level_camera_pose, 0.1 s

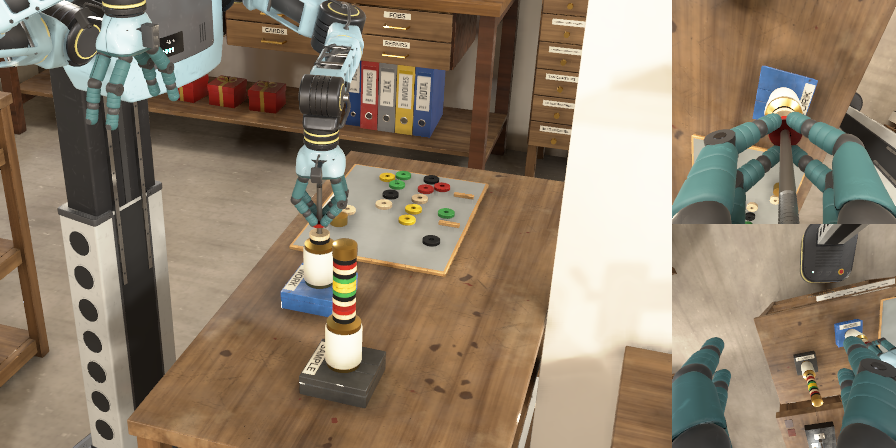R -287 501 1304, 0 100 0, 52 0 86, 112, tips 19 -66 131, 19 66 131, -19 66 131, -19 -66 131. L -22 780 1496, -1 100 0, -100 -1 9, 4, tips 20 10 129, 19 -10 130, -19 -8 129, -19 10 130. Base. Camera 953, 0 47 88, 100 -1 0
R428625576500600500552500586112t500500500i500500500m500500500r500500500 L494695624499600500400499509004t500500500i500500500m500500500r500500500 B500500500

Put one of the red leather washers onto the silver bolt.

L494695624499600500400499509000t498491496i500521489m500517491r500479489
